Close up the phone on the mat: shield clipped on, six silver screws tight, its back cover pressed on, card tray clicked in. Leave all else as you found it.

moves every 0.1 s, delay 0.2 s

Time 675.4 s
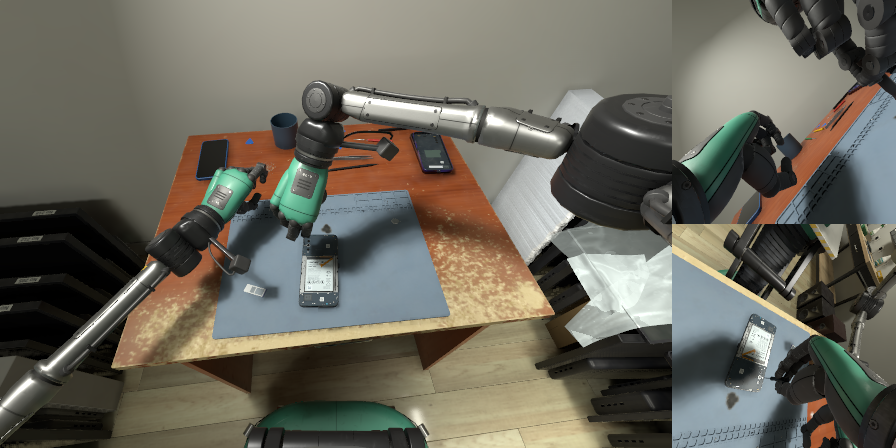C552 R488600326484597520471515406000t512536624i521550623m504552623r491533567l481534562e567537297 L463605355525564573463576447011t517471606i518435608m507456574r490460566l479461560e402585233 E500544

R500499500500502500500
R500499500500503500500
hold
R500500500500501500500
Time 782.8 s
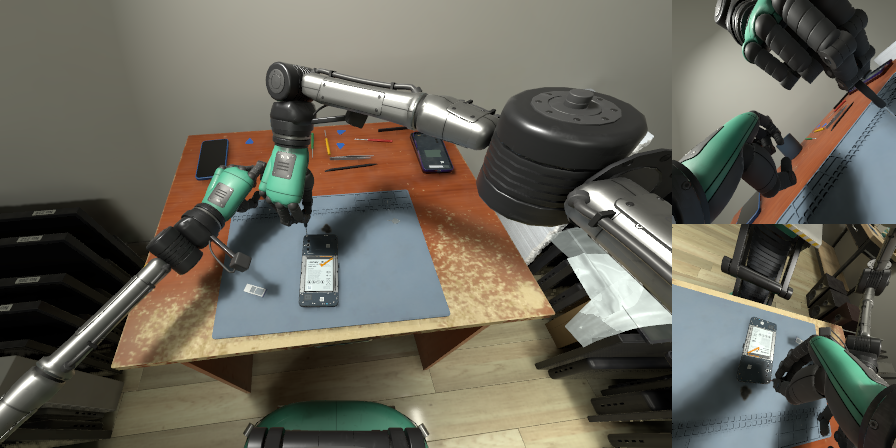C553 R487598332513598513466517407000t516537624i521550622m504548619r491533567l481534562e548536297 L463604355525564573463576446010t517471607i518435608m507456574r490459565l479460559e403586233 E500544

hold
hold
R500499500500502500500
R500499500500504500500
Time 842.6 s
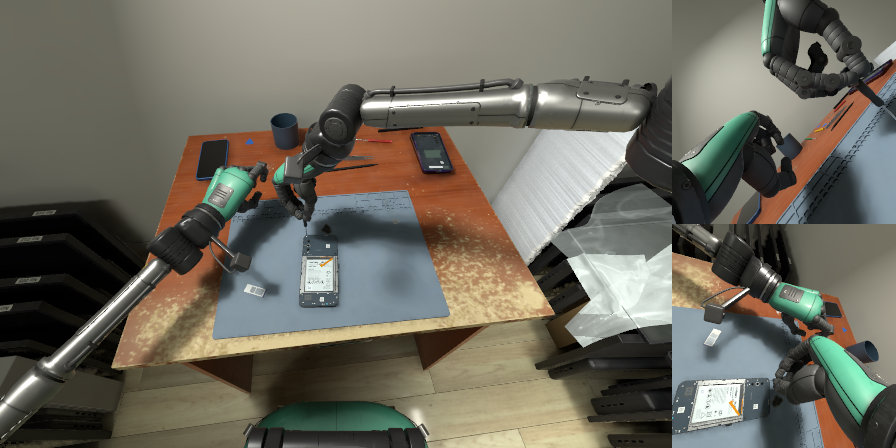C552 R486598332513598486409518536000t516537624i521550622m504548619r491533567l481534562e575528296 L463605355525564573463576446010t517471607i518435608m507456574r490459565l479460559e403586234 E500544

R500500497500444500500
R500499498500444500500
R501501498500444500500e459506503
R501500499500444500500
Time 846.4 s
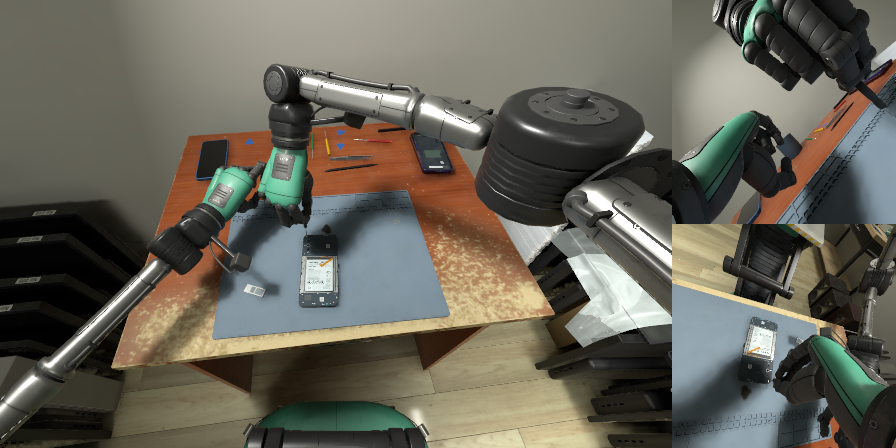C552 R487599332514598514467518407000t516537624i521550622m504548619r491533567l481534562e547536297 L463605355525564573463576446010t517471607i518435608m507456574r490459565l479460559e403586234 E500544

R500501500
hold
hold
hold
hold
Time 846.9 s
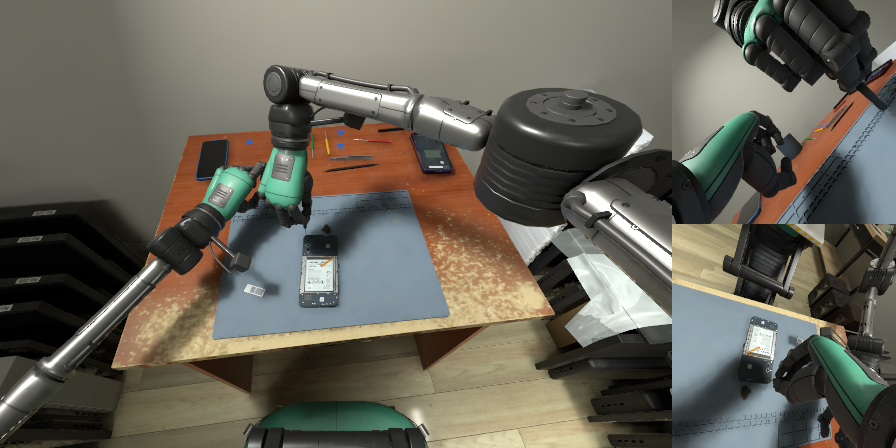C552 R487599332514598514467518407000t516537624i521550622m504548619r491533567l481534562e547536297 L463605355525564573463576446010t517471607i518435608m507456574r490459565l479460559e403586234 E500544

hold
R500498500
R500498500500501500500
R501499500500502500500
R501500500500503500500
hold
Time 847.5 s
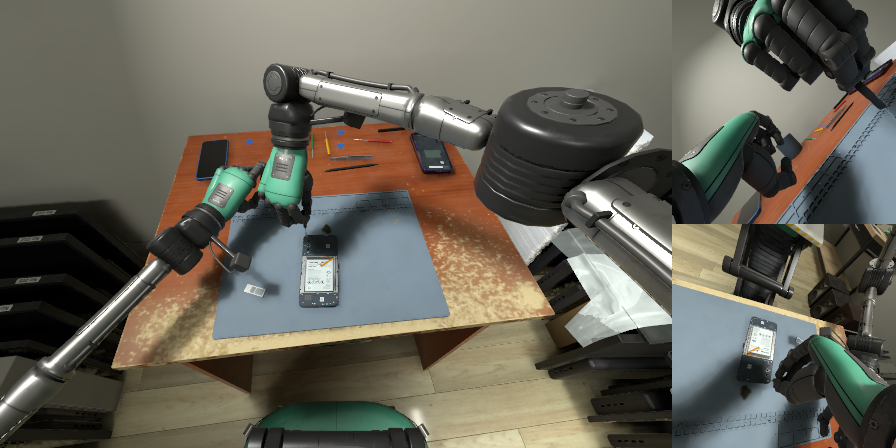C552 R487599332514598514466518408000t516537624i521550622m504548619r491533567l481534562e547536297 L463605355525564573463576446010t517471607i518435608m507456574r490459565l479460559e403586234 E500544

R500500499500501500500
R500500499
hold
hold
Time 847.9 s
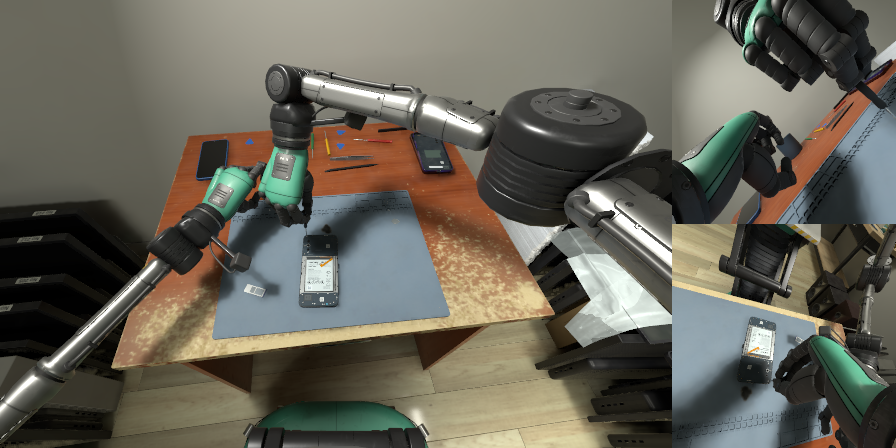C552 R487599332514598513464518408000t516537624i521550622m504548619r491533567l481534562e548536297 L463605355525564573463576446010t517471607i518435608m507456574r490459565l479460559e403586234 E500544

R500499500500502500500
R500499500500504500500
hold
hold
R500500500
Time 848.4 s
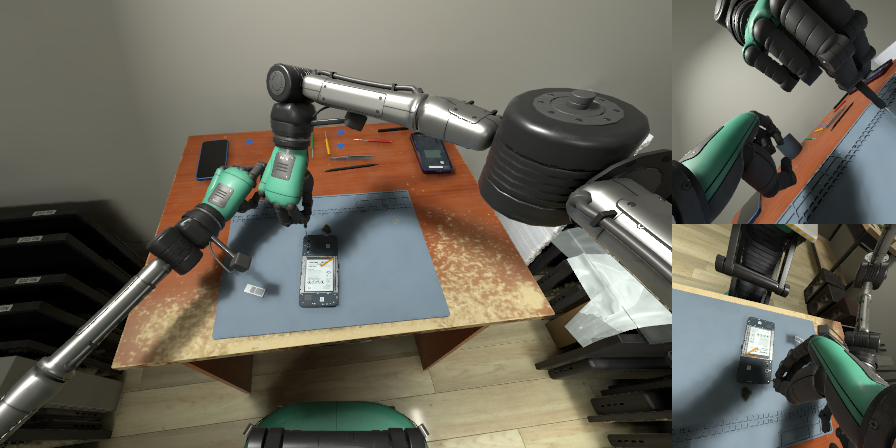C552 R487599332515598513461518410000t516537624i521550622m504548619r491533567l481534562e549536297 L463605355525564573463576446010t517471607i518435608m507456574r490459565l479460559e403586234 E500544

hold
hold
R500500500500502500500
R500500500500504500500
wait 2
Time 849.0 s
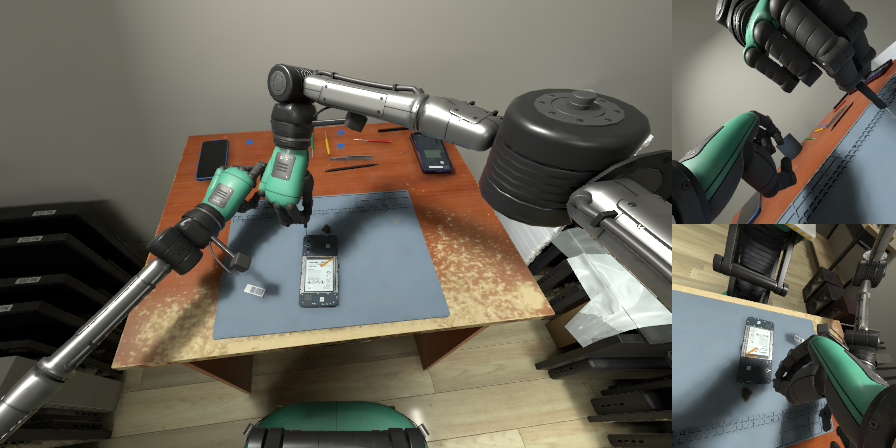C552 R487599332515598512459518411000t516537624i521550622m504548619r491533567l481534562e549536297 L463605355525564573463576446010t517471607i518435608m507456574r490459565l479460559e403586234 E500544

hold
hold
R500500500
hold
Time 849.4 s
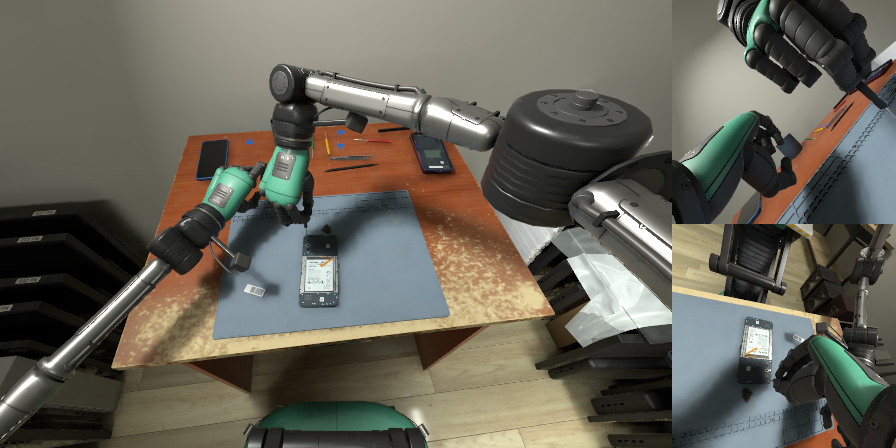C552 R487599332515598512458518411000t516537624i521550622m504548619r491533567l481534562e549536297 L463605355525564573463576446010t517471607i518435608m507456574r490459565l479460559e403586234 E500544

hold
hold
Re500496500
hold
R501501500500501500500
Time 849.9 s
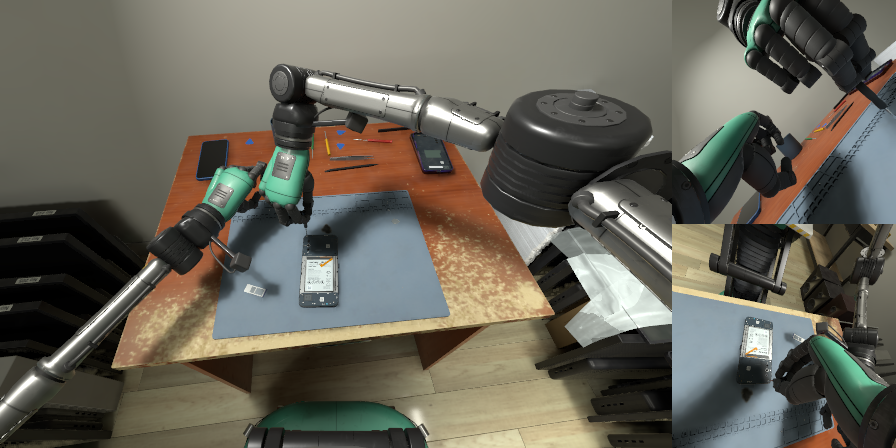C552 R487599332515598512458517411000t516537624i521550622m504548619r491533567l481534562e549536298 L463605355525564573463576446010t517471607i518435608m507456574r490459565l479460559e403586234 E500544

R501501499500504500500
R500500500500508500500
R499500500500511500500
R500501500500514500500
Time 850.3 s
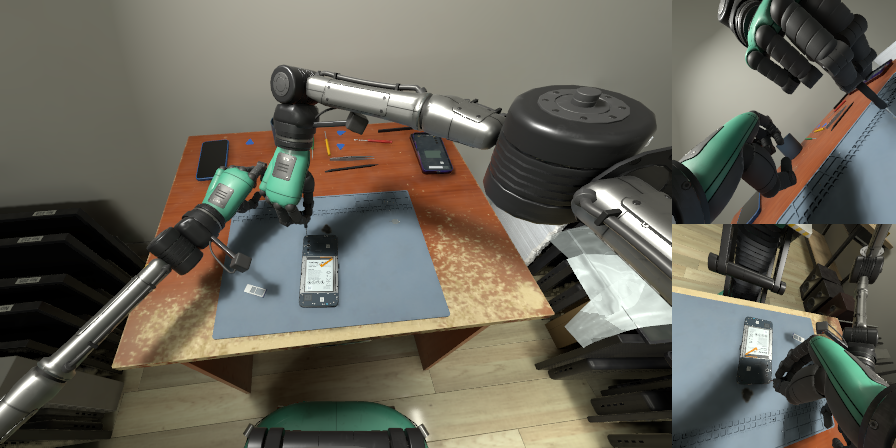C552 R487599332515598512455518413000t516537624i521550622m504548619r491533567l481534562e551536298 L463605356525564573463576446010t517471607i518435608m507456574r490459565l479460559e403586234 E500544

R500501500500515500500
R500500500500516500500
R499500500500516500500
R499500500500516500500
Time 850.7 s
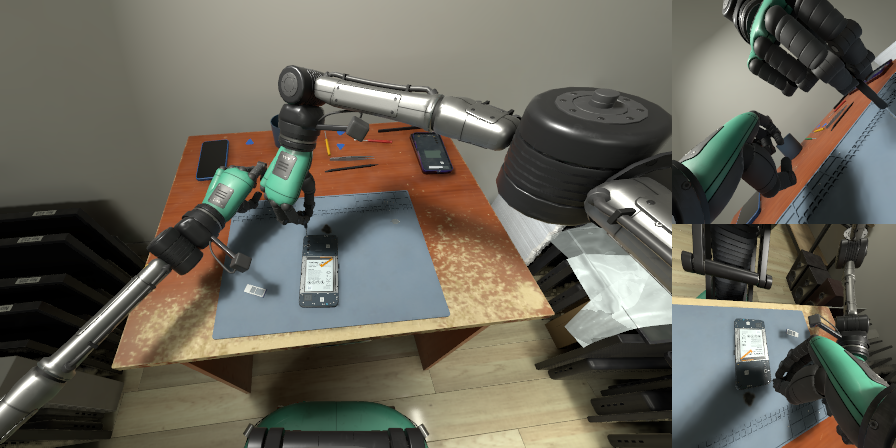C552 R487599332518598509439518423000t516537624i521550622m504548619r491533567l481534562e555536298 L463605355525564573463576446010t517471607i518435608m507456574r490459565l479460559e403586234 E500544

R500500500500515500500e511497501
R500500500500515500500
R500500500500515500500
R500500501500516500500
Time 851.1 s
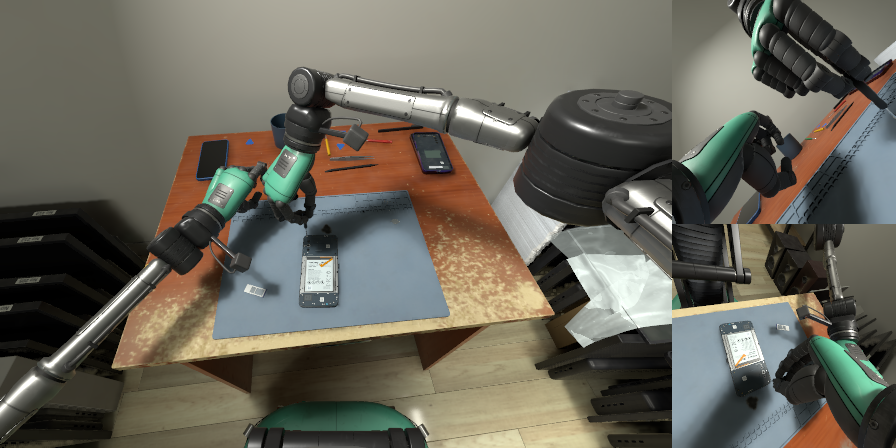C552 R487599331519598504422518440000t516537624i521550622m504548619r491533567l481534562e560535298 L463605355525564573463576446010t517471607i518435608m507456574r490459565l479460559e403586234 E500544

R500500501500516500500
R499500500500515500500
R500500500500513500500
R500500500500510500500
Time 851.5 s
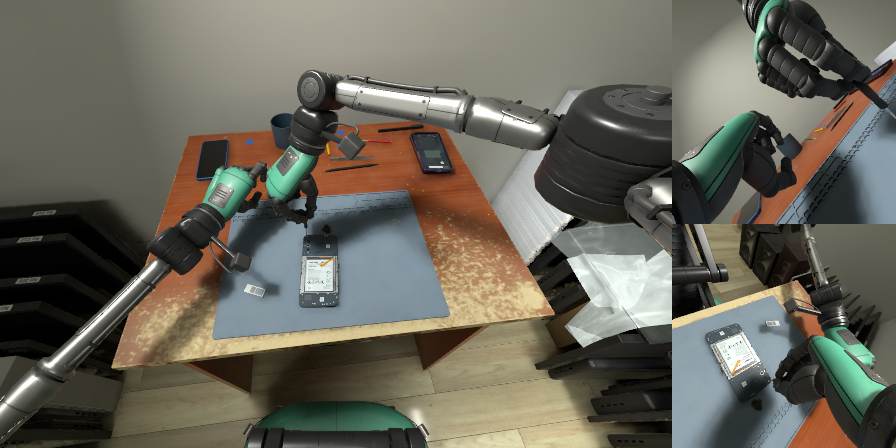C552 R487599331520598500412518456000t516537624i521550622m504548619r491533567l481534562e564535298 L463605355525564573463576446010t517471607i518435608m507456574r490459565l479460559e403586234 E500544

R500500500500506501500
hold
hold
R500500500500504500500
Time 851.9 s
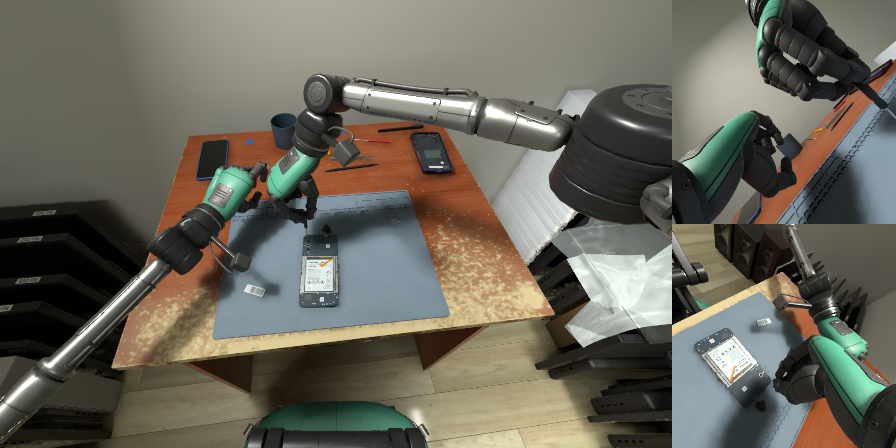C552 R487599331519598498407518467000t516537624i521550622m504548619r491533567l481534562e566535297 L463605355525564573463576446010t517471607i518435608m507456574r490459565l479460559e403586234 E500544

R500500501500509499500e504495500
R500500501500514499500
R500500500500516500500
R500500500500518501500
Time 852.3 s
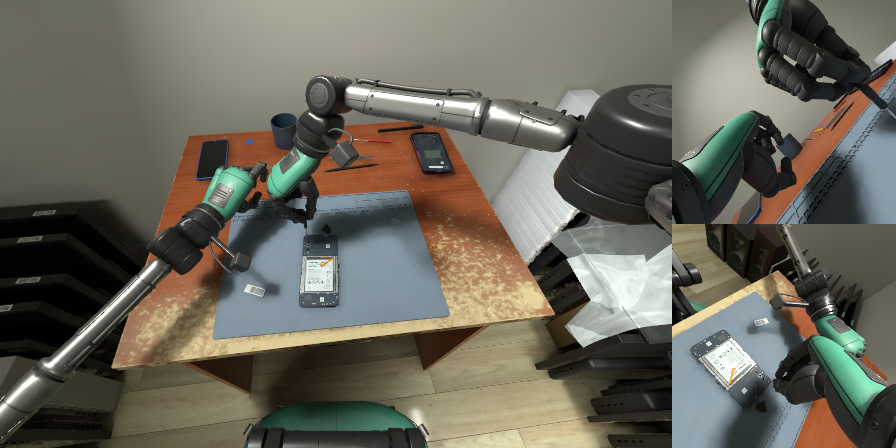C552 R487599331520598496405518475000t516537624i521550622m504548619r491533567l481534562e568534297 L463605355525564573463576446010t517471607i518435608m507456574r490459565l479460559e403586234 E500544

R500500500500518500500
R500500500500518500500e508492499
R500500501500518500500
R500500501500518500500
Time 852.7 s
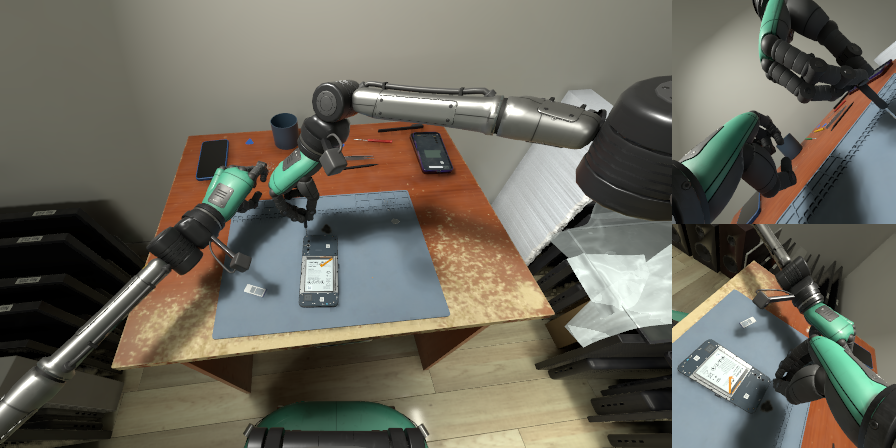C552 R486599331518598492402518499000t516537624i521550622m504548619r491533567l481534562e572532297 L463605355525564573463576446010t517471607i518435608m507456574r490459565l479460559e403586234 E500544

R500500501500518500500
R500500500500518500500
R500500500500518500500
R500500500500518500500e502488500
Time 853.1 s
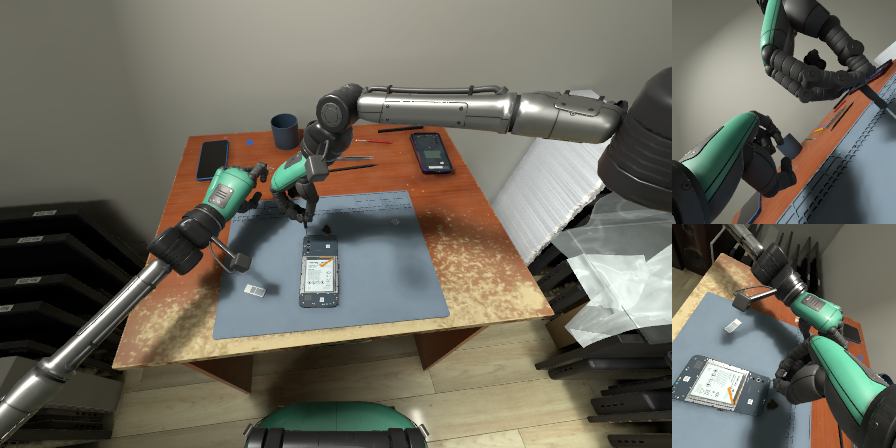C552 R486599332515598487405518524000t516537624i521550622m504548619r491533567l481534562e575529296 L463605356525564573463576446010t517471607i518435608m507456574r490459565l479460559e403586234 E500544

R500500501500518500500
R500500501500518500500
R500500501500518500500
R500500501500516500500
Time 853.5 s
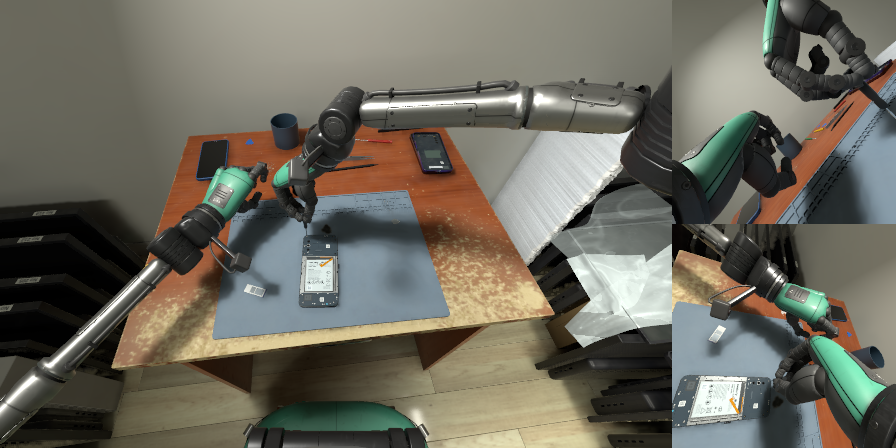C552 R486599331512598484413518547000t516537624i521550622m504548619r491533567l481534562e576525296 L463605355525564573463576446010t517471607i518435608m507456574r490459565l479460559e403586234 E500544

R500500500500512500500
R500500500500507500500
hold
hold
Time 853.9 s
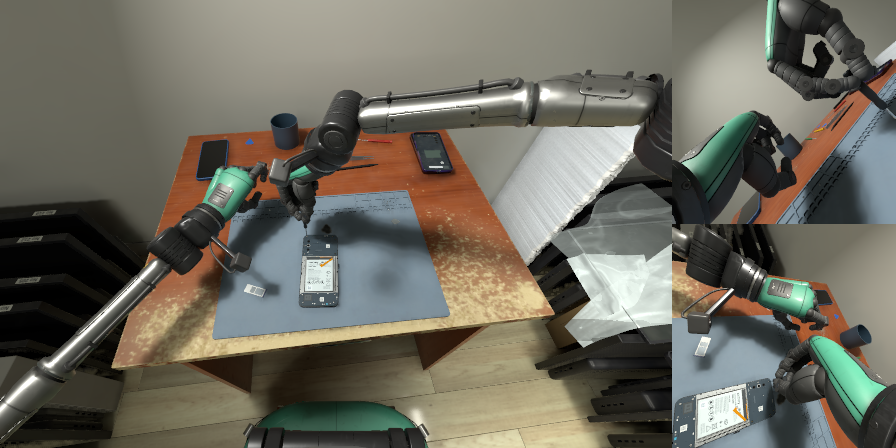C552 R486599332508598482424518563000t516537624i521550622m504548619r491533567l481534562e576523296 L463605355525564573463576446010t517471607i518435608m507456574r490459565l479460559e403586234 E500544

hold
R501500499500504500500
R501500499500509500500
R501500500500514500500e498492500
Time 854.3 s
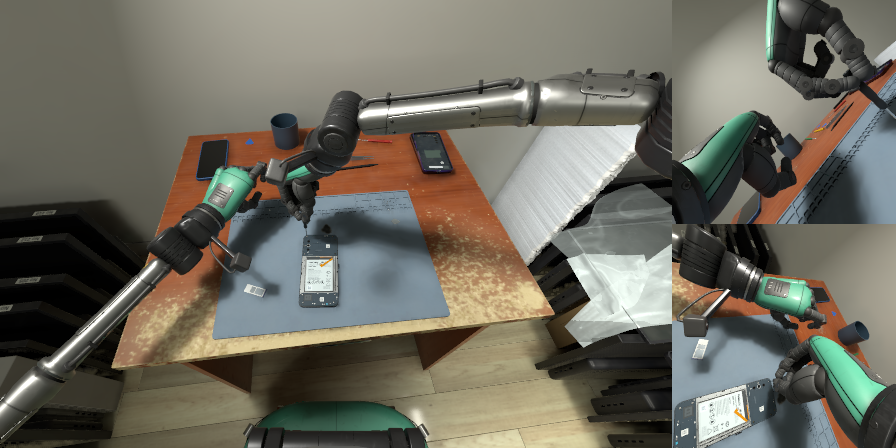C552 R486599332508598482426518565000t516537624i521550622m504548619r491533567l481534562e576523296 L463605355525564573463576446010t517471607i518435608m507456574r490459565l479460559e403586234 E500544

R500500501500517500500
R500500501500518500500
R500500500500518500500
R500500500500518500500
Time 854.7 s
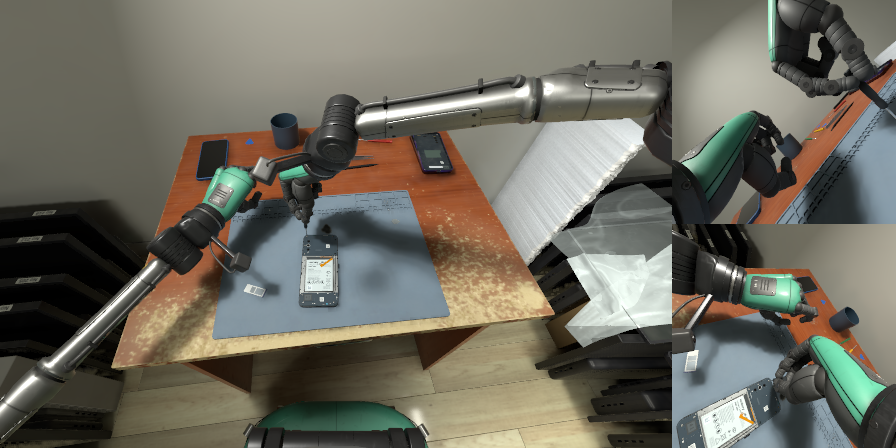C552 R486599332503598480445518581000t516537624i521550622m504548619r491533567l481534562e575520296 L463605355525564573463576446010t517471607i518435608m507456574r490459565l479460559e403586234 E500544

R500500500500518500500
R501500501500518500500
R501500500500518500500e493495501
R500500500500518500500
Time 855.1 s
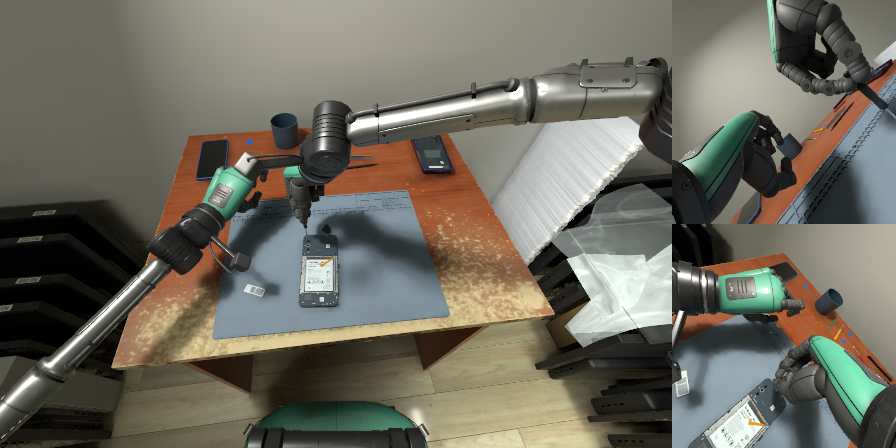C552 R486599332498598480464518591000t516537624i521550622m504548619r491533567l481534562e573519296 L463605355525564573463576446010t517471607i518435608m507456574r490459565l479460559e403586234 E500544

R500500500500518499500
R500500500500518500500
R501500500500518500500
R501500500500518500500
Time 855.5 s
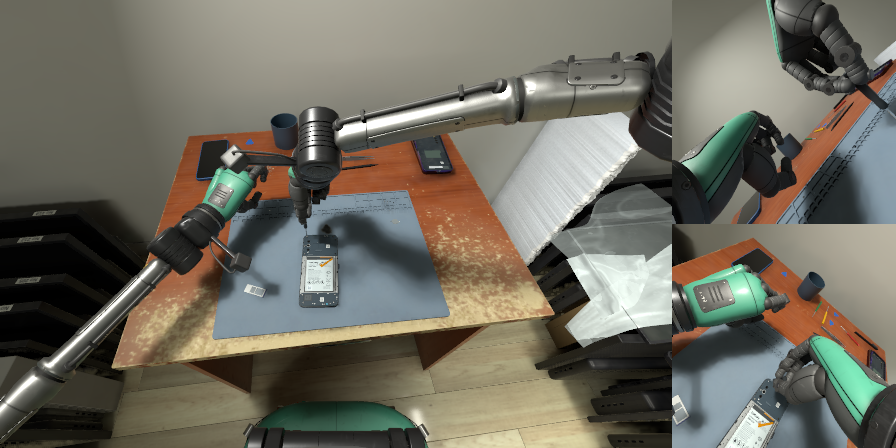C552 R486599332494598481488518598000t516537624i521550622m504548619r491533567l481534562e570518297 L463605355525564573463576446010t517471607i518435608m507456574r490459565l479460559e403586234 E500544

R501500500499518500500
R500500500499516500500e491497501
R500500500500512500500
R500500500500507499500
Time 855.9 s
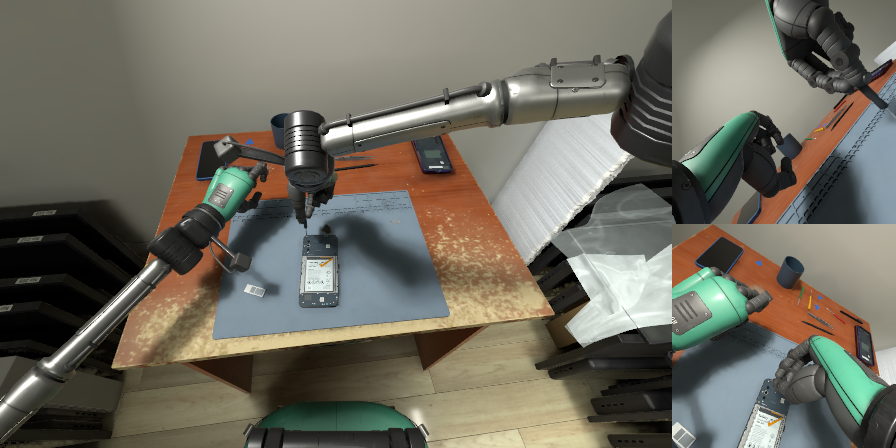C552 R486599332489598483512518598000t516537624i521550622m504548619r491533567l481534562e567519297 L463605355525564573463576446010t517471607i518435608m507456574r490459565l479460559e403586234 E500544

R500500500
hold
hold
hold
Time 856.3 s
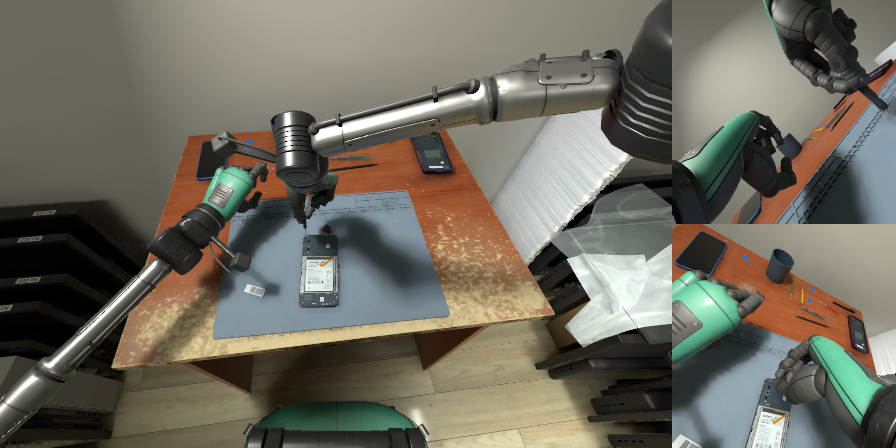C552 R486599332489598484518518597000t516537624i521550622m504548619r491533567l481534562e565518297 L463605355525564573463576446010t517471607i518435608m507456574r490459565l479460559e403586234 E500544

R501499500500501501500
R501498500
R501497500500498500500
R500497500501491500500
R499498500501481500500
R499499500500471500500
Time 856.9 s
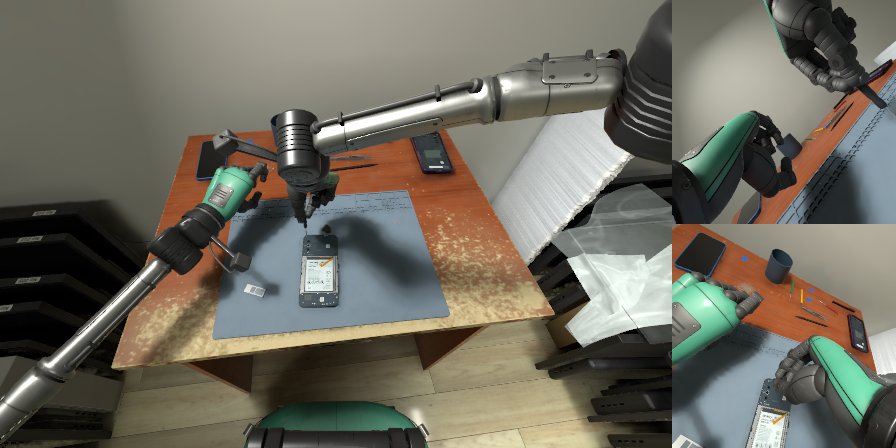C552 R487599332489598483517518597000t516537624i521550622m504548619r491533567l481534562e567518297 L463605355525564573463576446010t517471607i518435608m507456574r490459565l479460559e403586234 E500544

R499499499499460500500e517501497
R499500498500451500500
R499499499500448501500
R499500499500448501500e512511498
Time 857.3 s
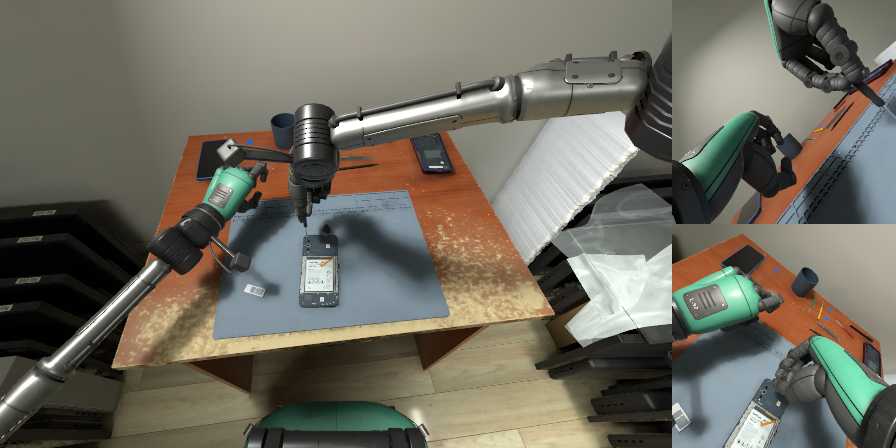C552 R486598332499598480464519591000t516537624i521550622m504548619r491533567l481534562e573518296 L463605355525564573463576446010t517471607i518435608m507456574r490459565l479460559e403586234 E500544

R499499500500449501500
R499500499501449501500
R499500498500448501500
R500500498500446500500
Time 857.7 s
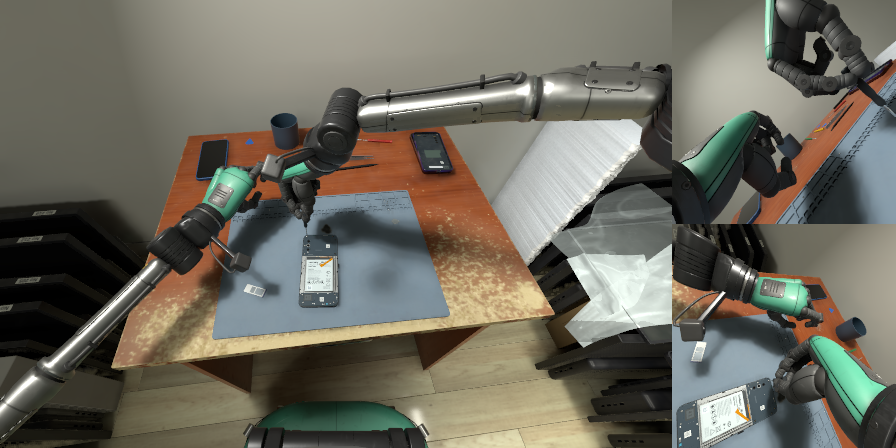C552 R486598332511598482418519553000t516537624i521550622m504548619r491533567l481534562e576525296 L463605355525564573463576446010t517471607i518435608m507456574r490459565l479460559e403586234 E500544

R500500498500445500500e475519504
R500500498501444501500
R500499498501444501500
R501500497500444500500e459506502
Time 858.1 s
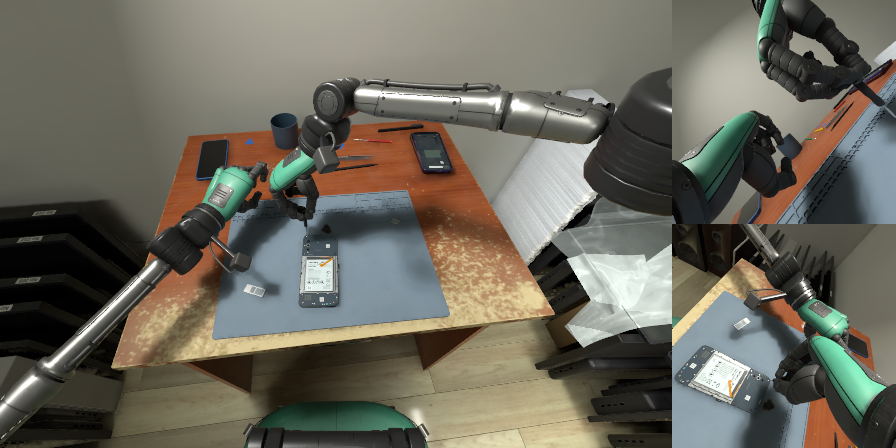C552 R486598332520598496405518475000t516537624i521550622m504548619r491533567l481534562e567533297 L463605355525564573463576446010t517471607i518435608m507456574r490459565l479460559e403586234 E500544

R502500498500444500500
R502500499501444500500
R502500500501450500500e462497498
R502500500501458499500
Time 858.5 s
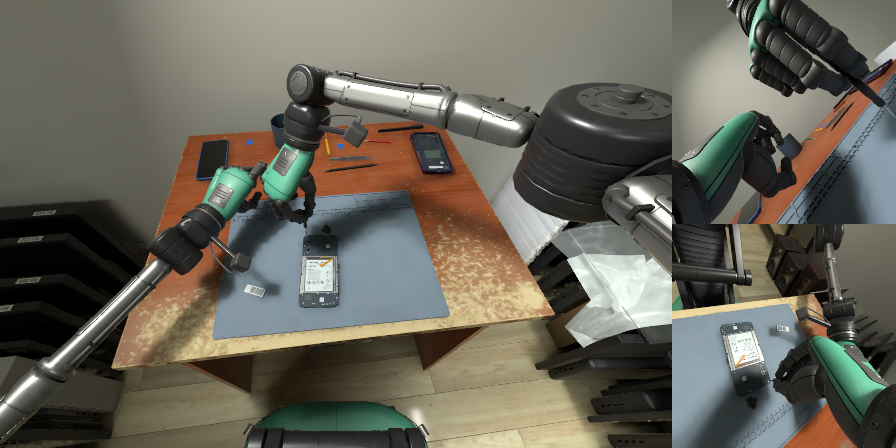C552 R487598331517598509442517420000t516537624i521550622m504548619r491533567l481534562e551536298 L463605355525564573463576446010t517471607i518435608m507456574r490459565l479460559e403586234 E500544

R501499500500473499500
R500500500500490500500
R501501501500502500500
R501502500501506500500
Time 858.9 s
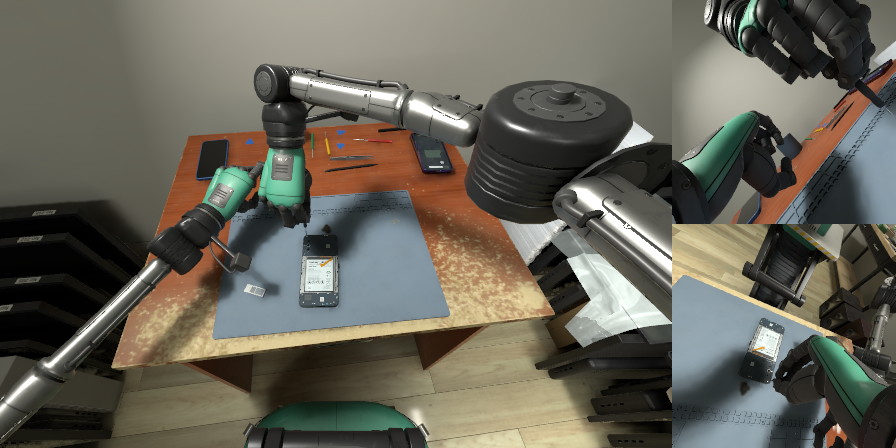C552 R487598332511598516487517402000t516537624i521550622m504548619r491533567l481534562e543534297 L463605355525564573463576446010t517471607i518435608m507456574r490459565l479460559e403586234 E500544

R500501500501506499500
hold
R500500500500501500500
hold
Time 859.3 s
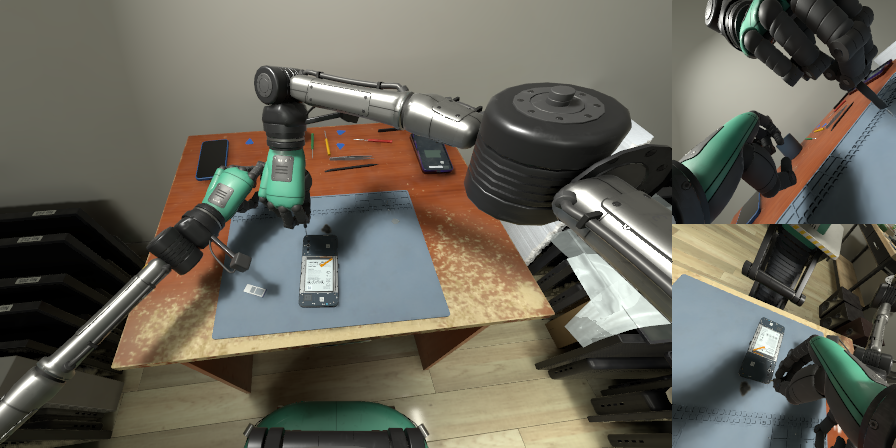C552 R487599332513598516481518404000t516537624i521550622m504548619r491533567l481534562e544535297 L463605355525564573463576446010t517471607i518435608m507456574r490459565l479460559e403586234 E500544

hold
R500499500500502500500
R500499500500504500500
hold
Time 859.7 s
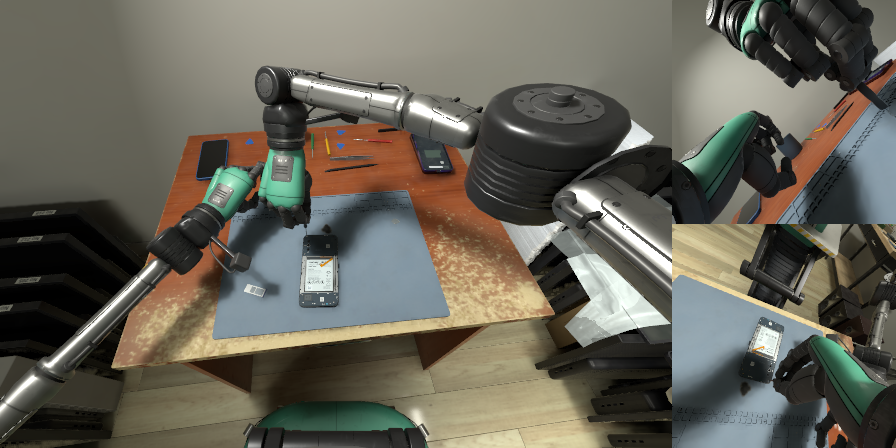C552 R487599332513598516480518404000t516537624i521550622m504548619r491533567l481534562e544535297 L463605355525564573463576446010t517471607i518435608m507456574r490459565l479460559e403586234 E500544

hold
hold
R500500499500502500500
R500500499500503500500
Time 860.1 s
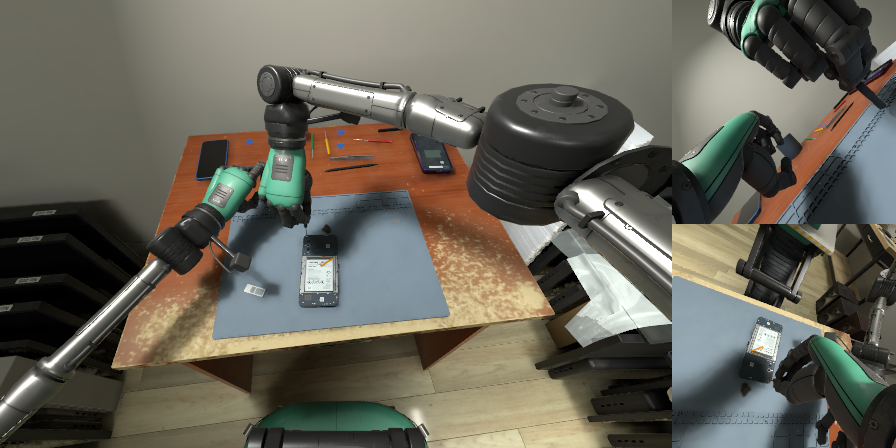C552 R487599332513598515477518404000t516537624i521550622m504548619r491533567l481534562e545535297 L463605355525564573463576446010t517471607i518435608m507456574r490459565l479460559e403586234 E500544

R500500500500503500500
hold
hold
hold
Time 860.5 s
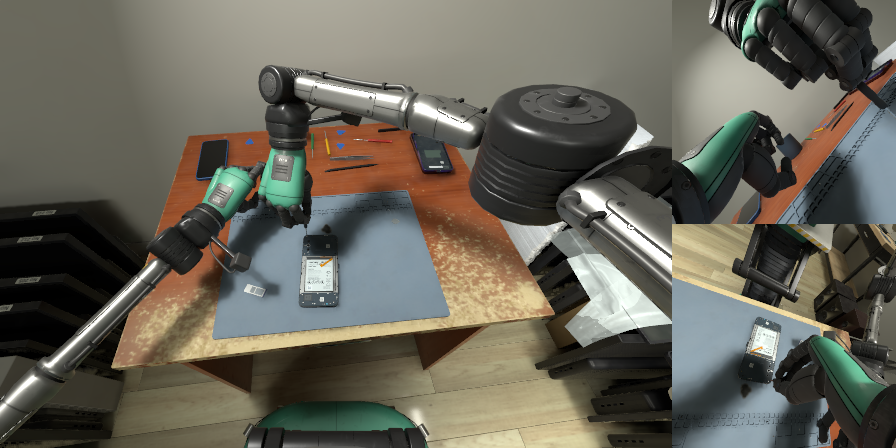C552 R487599332514598515474518405000t516537624i521550622m504548619r491533567l481534562e545535297 L463605355525564573463576446010t517471607i518435608m507456574r490459565l479460559e403586234 E500544

R500499500500502500500
R500499500500503500500
R500500500500503500500
R500500499
hold
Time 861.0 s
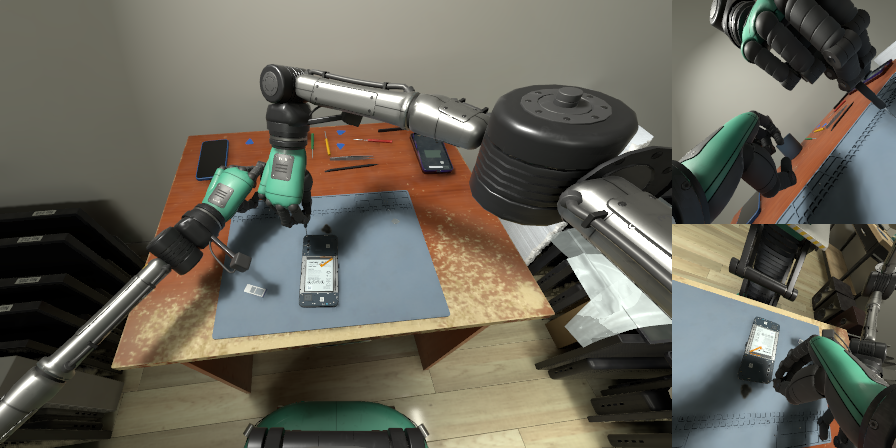C552 R487599332514598514471518406000t516537624i521550622m504548619r491533567l481534562e546535297 L463605355525564573463576446010t517471607i518435608m507456574r490459565l479460559e403586234 E500544

hold
hold
R501500500500502500500
R501500500500504500500
hold
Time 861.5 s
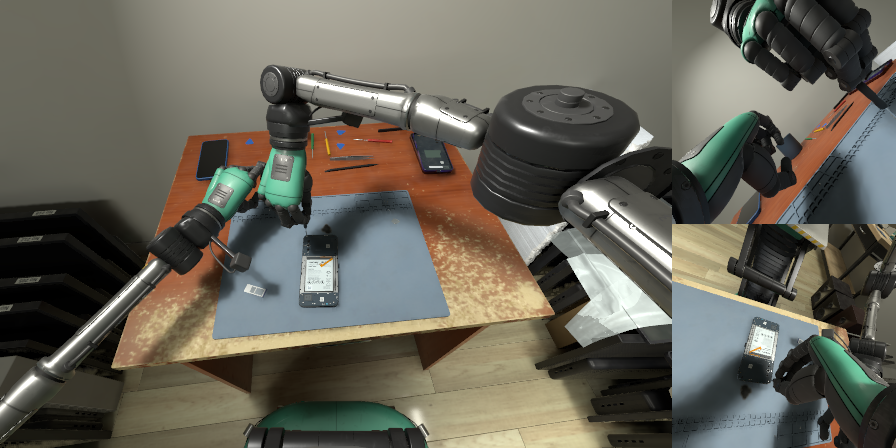C552 R487599332514598514470518406000t516537624i521550622m504548619r491533567l481534562e546535297 L463605355525564573463576446010t517471607i518435608m507456574r490459565l479460559e403586234 E500544

hold
R499499500
hold
hold
